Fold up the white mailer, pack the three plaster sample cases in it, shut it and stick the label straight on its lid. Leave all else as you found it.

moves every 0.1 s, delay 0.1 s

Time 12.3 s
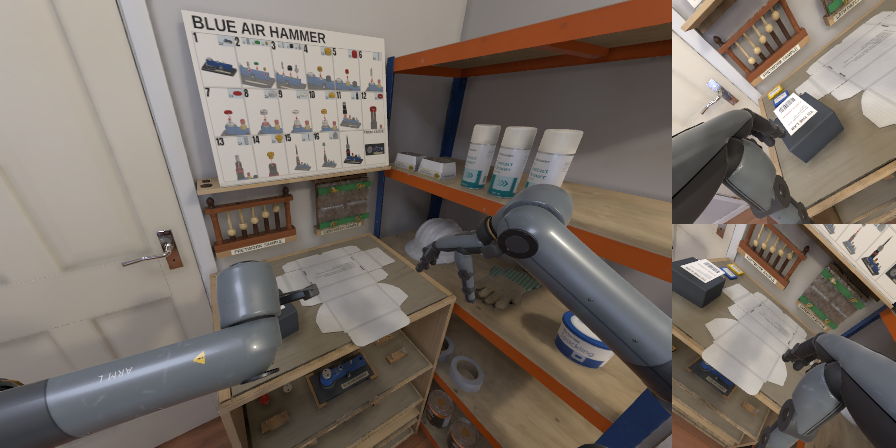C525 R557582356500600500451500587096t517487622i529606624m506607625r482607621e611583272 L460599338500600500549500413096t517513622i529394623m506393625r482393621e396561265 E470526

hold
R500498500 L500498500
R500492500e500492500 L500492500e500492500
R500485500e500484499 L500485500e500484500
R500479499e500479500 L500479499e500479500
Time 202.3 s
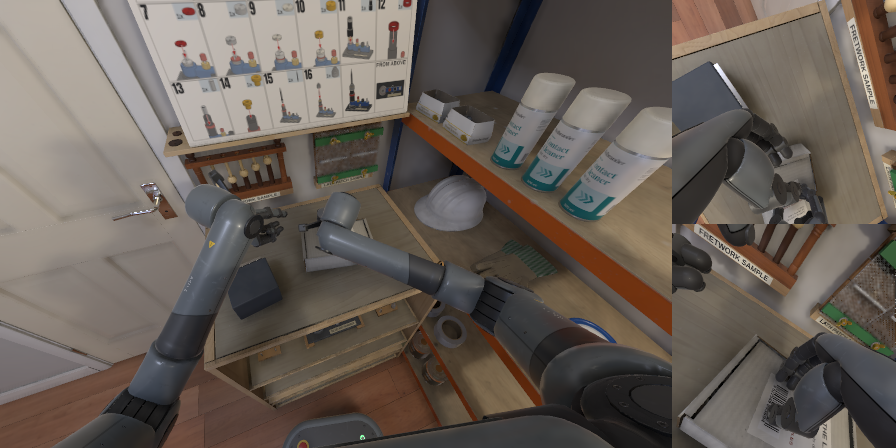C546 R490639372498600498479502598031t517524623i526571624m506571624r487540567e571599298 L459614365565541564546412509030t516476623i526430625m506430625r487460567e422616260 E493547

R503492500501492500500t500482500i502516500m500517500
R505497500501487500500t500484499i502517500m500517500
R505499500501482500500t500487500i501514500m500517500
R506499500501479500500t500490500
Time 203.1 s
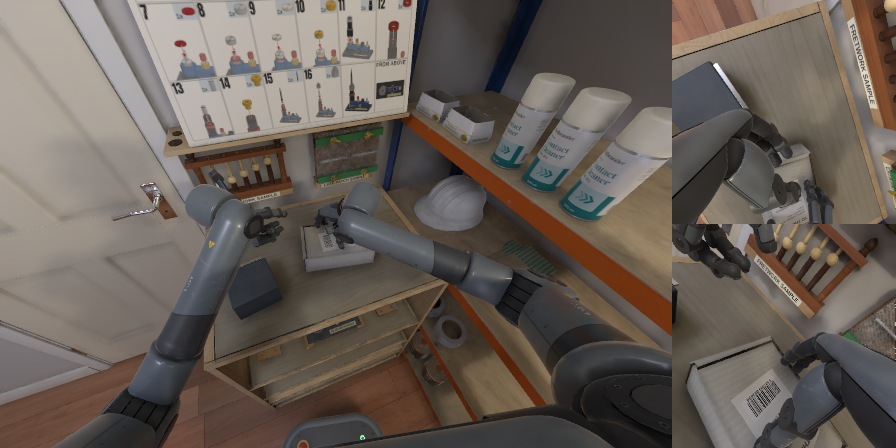C546 R494636372500600500438500579092t516492623i529601625m506601624r487540567e581593298 L459614365565541564546412509030t516476623i526430625m506430625r487460567e422616260 E493547

R506500500500478500500
R506499500501478501500
R507499500501478501500
R507499499501477500500
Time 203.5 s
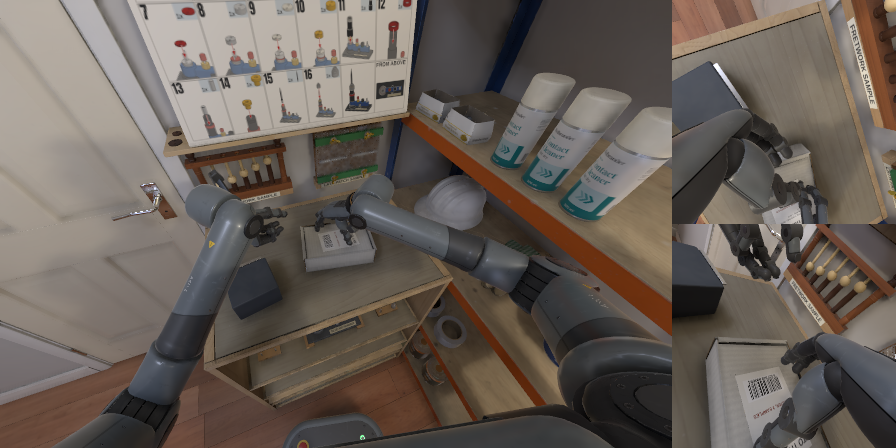C546 R497636372499600501415499553092t516493624i529601625m506601624r487540567e585587301 L459614365565541564546412509030t516476623i526430625m506430625r487460567e422616260 E493547

R506500499501478500500
R505500499501480500500e498490508
R504500499501484500500
R504501500500488500500
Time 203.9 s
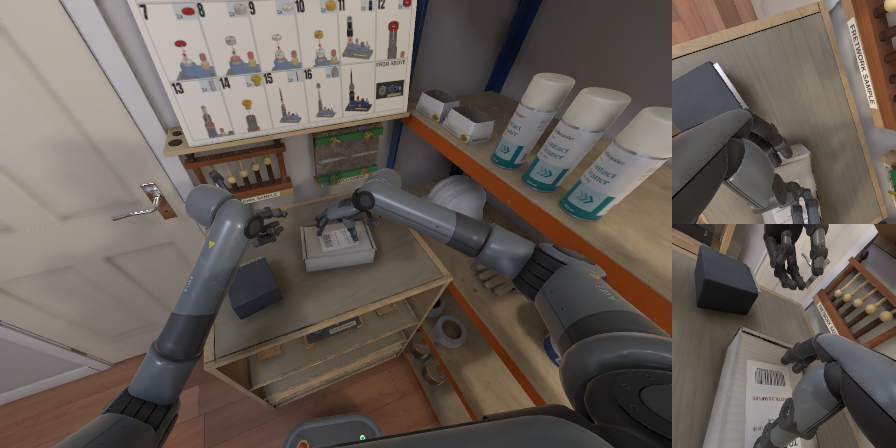C546 R499636372499600502403499523092t516493624i529601625m506601624r487540567e585582304 L459614365565541564546412509030t516476623i526430625m506430625r487460567e422616260 E493547

R502503500500493500500
R500506500
R500508499
R501507500
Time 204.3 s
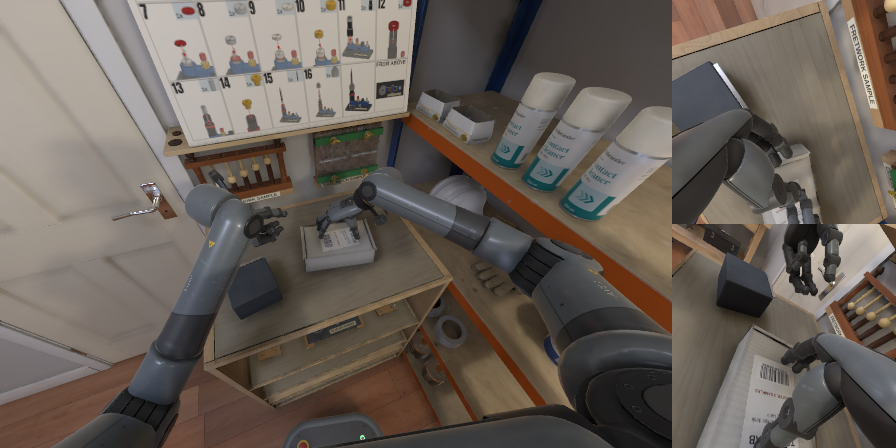C546 R500638372499600502401498512092t516493624i529601625m506601624r487540567e584582305 L459613365565541564546412509030t516476623i526430625m506430625r487460567e422616260 E493547

R500504500
R500501500
hold
hold
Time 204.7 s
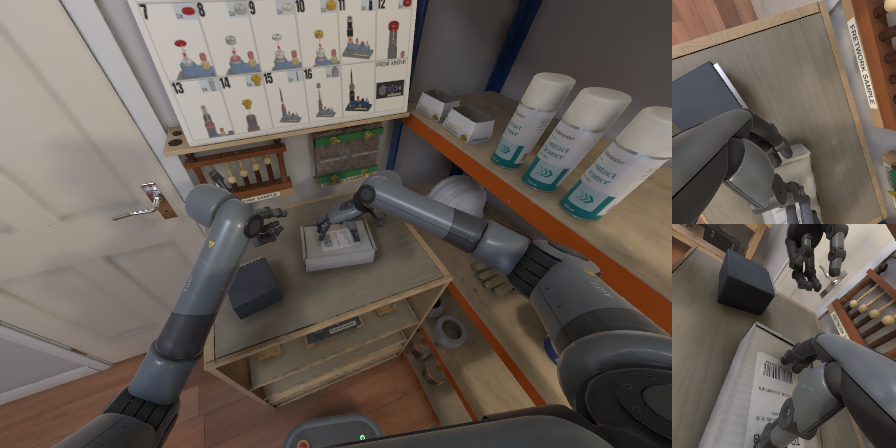C546 R500639372499600502401499512092t516492623i529601625m506601624r487540567e584583304 L459613365565541564546412509030t516476623i526430625m506430625r487460567e422616261 E493547

R500502500499500500500t501500500
R500504500497500499500
R500504500496500498500
R500504500
R500505500499501500500t501501500
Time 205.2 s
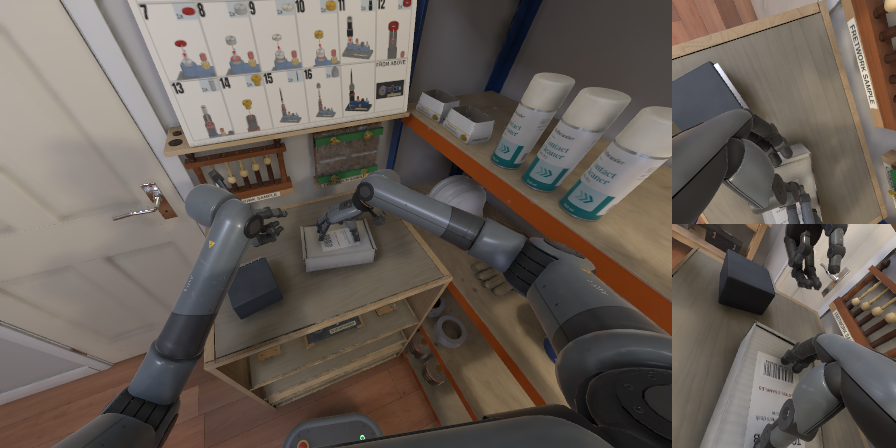C546 R500640372501600499401501512093t517492623i529601625m506601624r487540567e582582306 L459613365565541564546412509030t516476623i526430625m506430625r487460567e422616261 E493547

R500505500500503500500
R501504500500504499500m500501501
R501504499499504499500
R500505499499505499500
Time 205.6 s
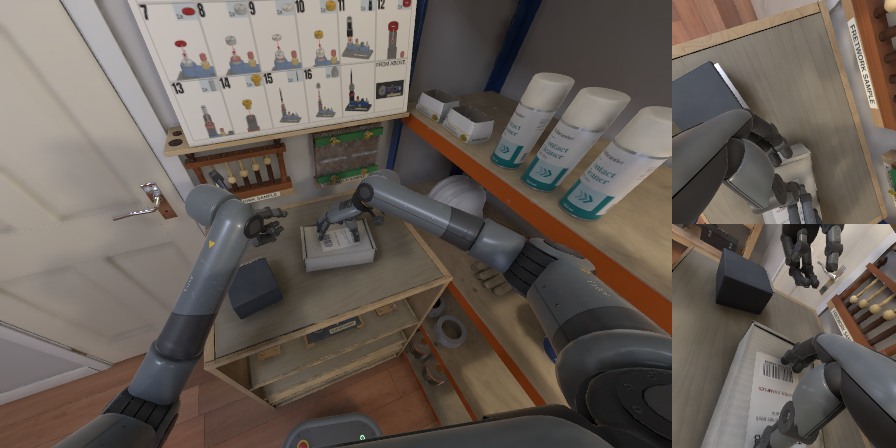C546 R500640372500600499401500515093t516492623i529601625m506601624r487540567e582583305 L459613365565541564546412509030t516476623i526430625m506430625r487460567e422616261 E493547

R500505500499505499500t501501501
R501505500499504499500
Rm500499501
hold
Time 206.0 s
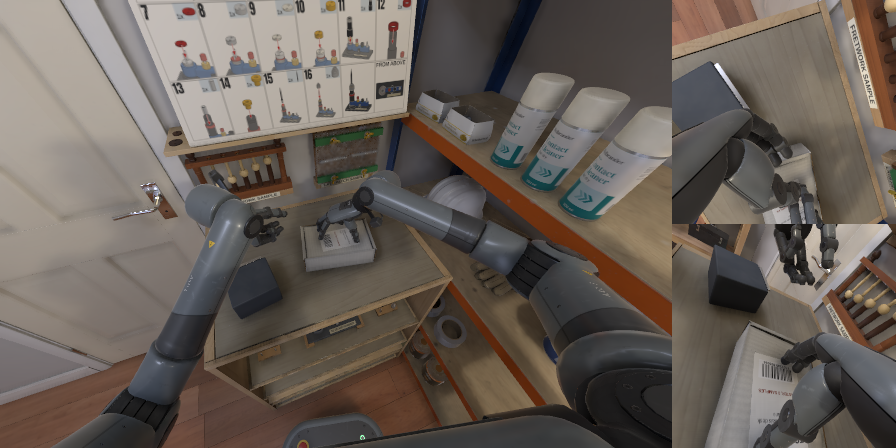C546 R500640372500600499402500520093t516492623i529601625m506602624r487540567e583583305 L459613365565541564546412509030t516476623i526430625m506430625r487460567e422616261 E493547

hold
R500493501
R500484503t502501500
R497474507498499498500t501500500
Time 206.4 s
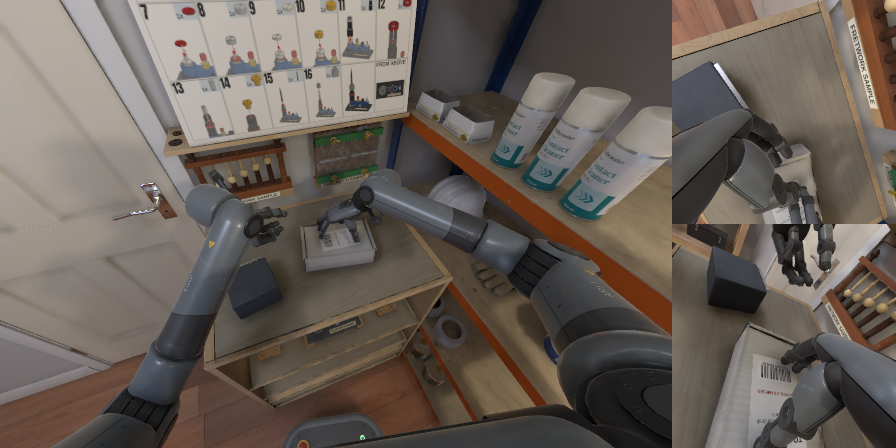C546 R500637372500600498402501521092t517493624i529601625m506601625r487540567e584582305 L459613365565541564546412509030t516476623i526430625m506430625r487460567e422616261 E493547

R495470509496498497500t500499500
R493466512495498496500t499499500m500500499
R493466512494498496500
R493471511495498497500
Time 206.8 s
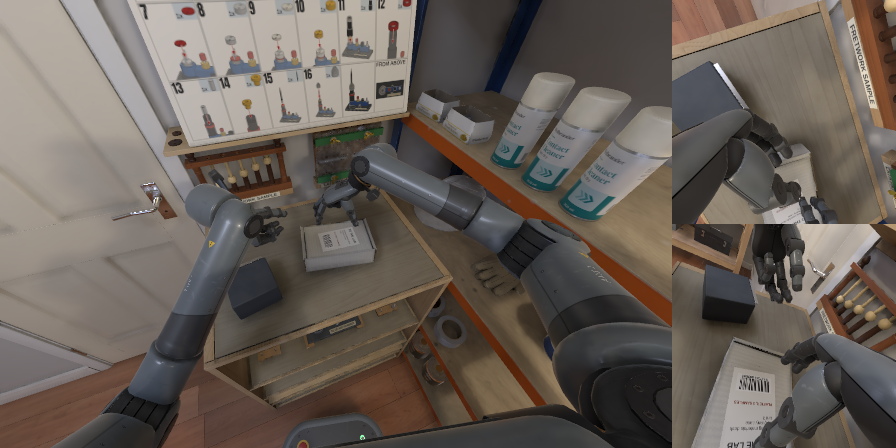C546 R498624377505600492402507518092t517492624i529601625m506601625r487540567e579576310 L459613365565541564546412509030t516476623i526430625m506430625r487460567e422616261 E493547

R495478509496499497500
R498487505
hold
hold
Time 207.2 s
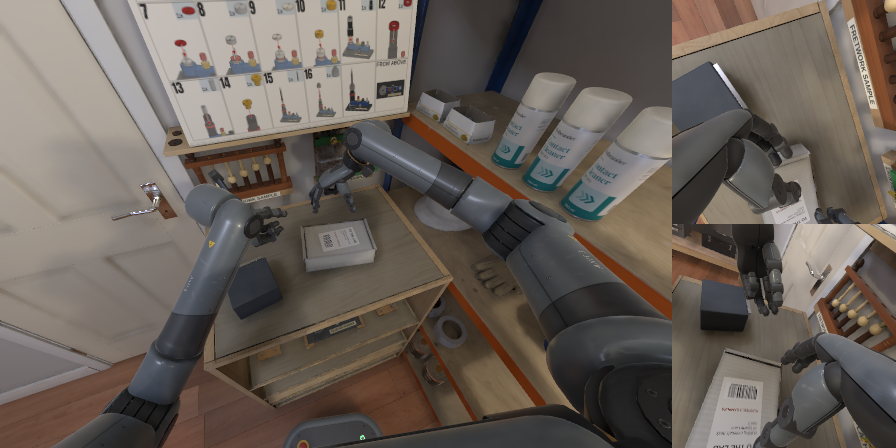C546 R497616379509599487402511517092t517493624i529601625m506601624r487540567e572570315 L459613365565541564546412509030t516476623i526430625m506430625r487460567e422616260 E493547

hold
hold
hold
hold
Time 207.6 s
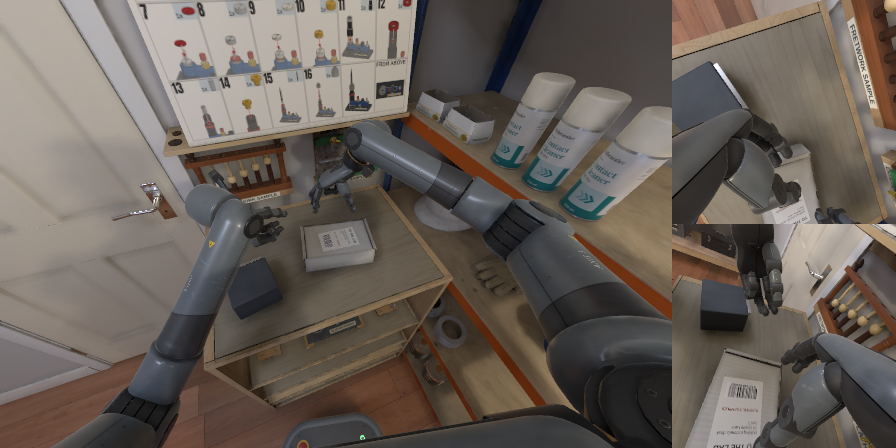C546 R497616380509599487402511517092t517493624i529601625m506601624r487540567e572570315 L459613365565541564546412509030t516476623i526430625m506430625r487460567e422616260 E493547

hold
hold
hold
hold
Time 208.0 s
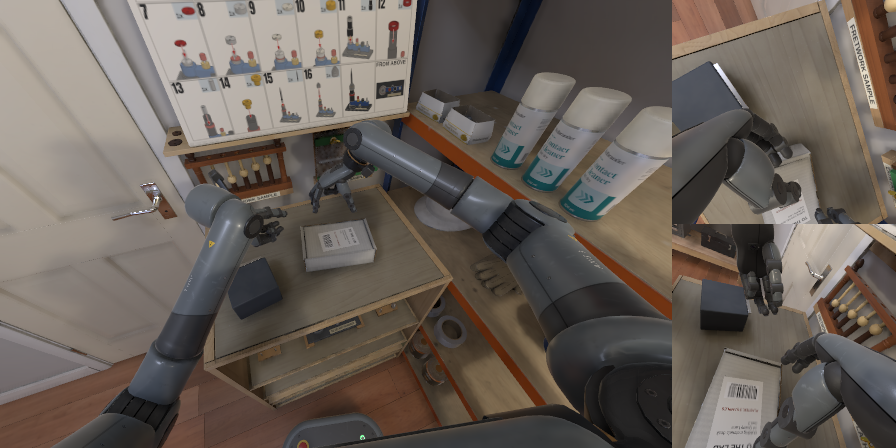C546 R497616380509599488402511517092t517493624i529601625m506601624r487540567e572570315 L459613365565541564546412509030t516476623i526430625m506430625r487460567e422616261 E493547

done
